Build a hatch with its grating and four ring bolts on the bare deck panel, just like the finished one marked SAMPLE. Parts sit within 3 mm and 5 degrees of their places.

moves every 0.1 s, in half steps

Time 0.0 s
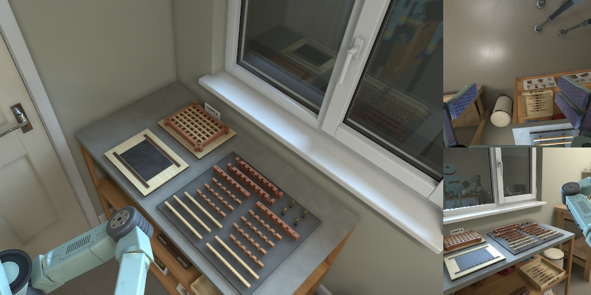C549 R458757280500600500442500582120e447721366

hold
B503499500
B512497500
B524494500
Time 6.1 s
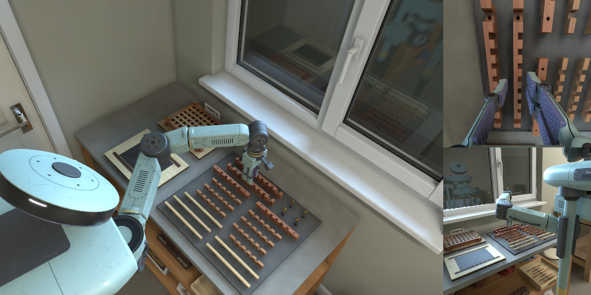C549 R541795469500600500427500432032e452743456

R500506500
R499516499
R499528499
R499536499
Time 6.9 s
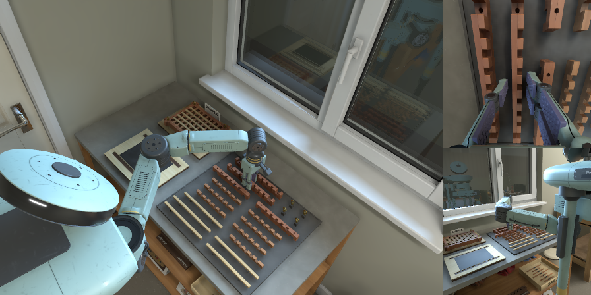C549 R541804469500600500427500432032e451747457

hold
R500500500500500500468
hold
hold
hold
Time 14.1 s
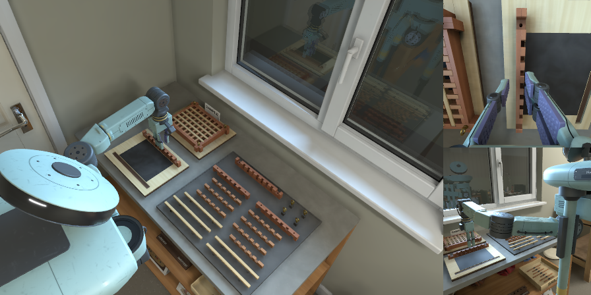C549 R451794513500600500427500431027e391744444

R591464468
R601484463
R605496462
R608498462
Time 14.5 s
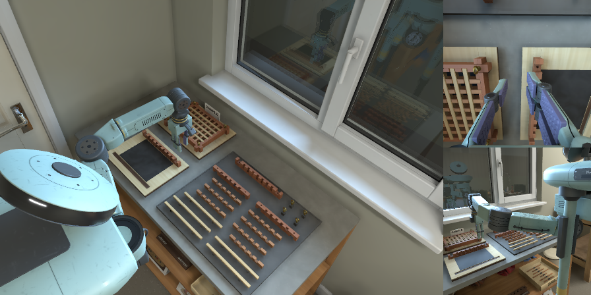C549 R472791505500600500427500431033e400740448

R606500463
R606500463
R605500462
R606500460
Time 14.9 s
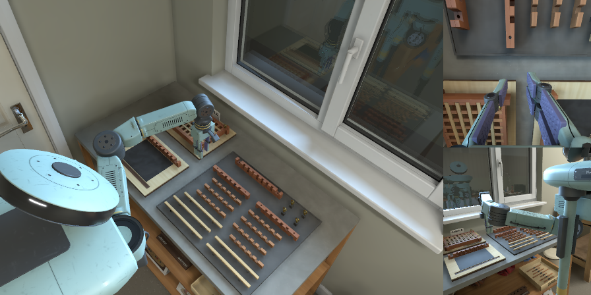C549 R494791497500600500427500431033e414739453

R605500462
R604500463
R608500462
R608500462
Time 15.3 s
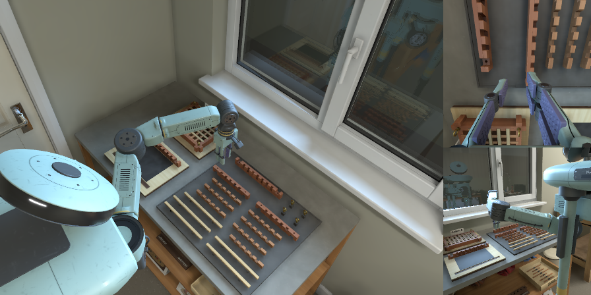C549 R514791490500600500427500431033e431739456

R605502462
R605502462
R608504462
R597508465
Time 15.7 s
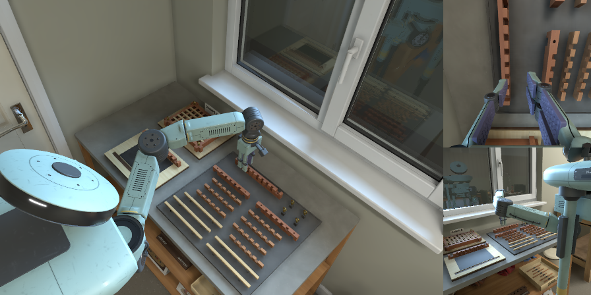C549 R539791481500600500427500431033e451739455

R583514471
R559516479
R534516488
R511512497
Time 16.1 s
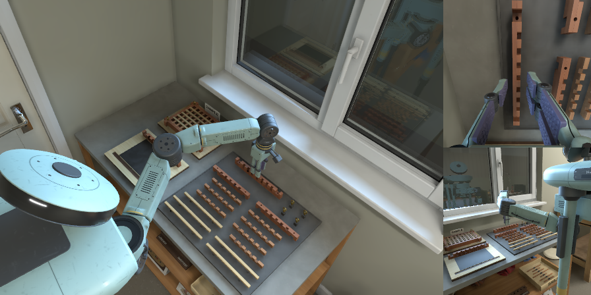C549 R550794477500600500427500431033e463741453

hold
R500502500
hold
hold
R500510500
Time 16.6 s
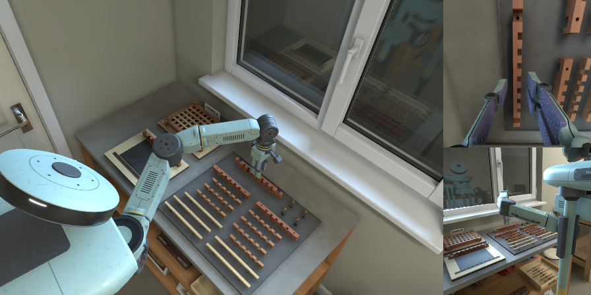C549 R550795477500600500427500431033e463741453

R500522500
R500536500
R500540500
R500532500
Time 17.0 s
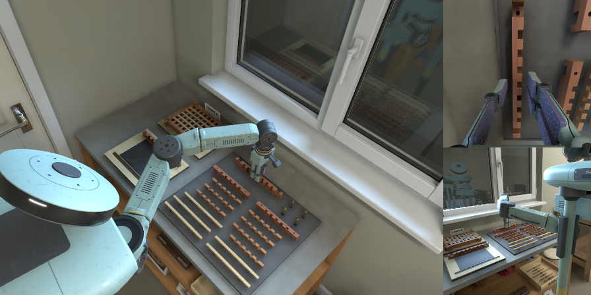C549 R550802477500600500427500431033e463744454

R499518501
R499508501
hold
hold
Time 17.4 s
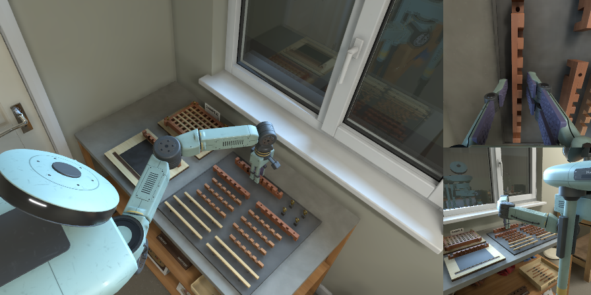C549 R550804477500600500427500431033e462746454

R500500500500500500468
hold
hold
hold
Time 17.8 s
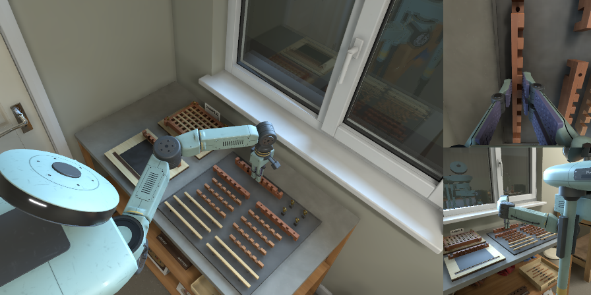C549 R550804477500600500427500431016e462746454

hold
hold
hold
Re503518503
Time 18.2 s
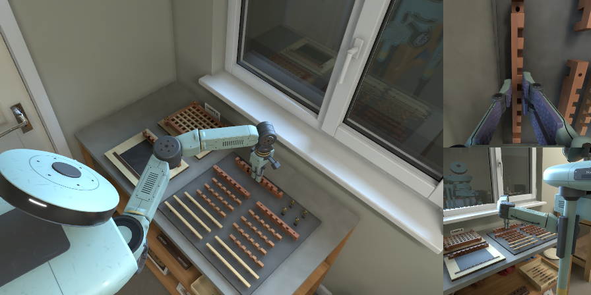C549 R550804477500600500427500431015e462746454

Re503540506
Re504552507
R500500500e507548504
R501490499e503524500
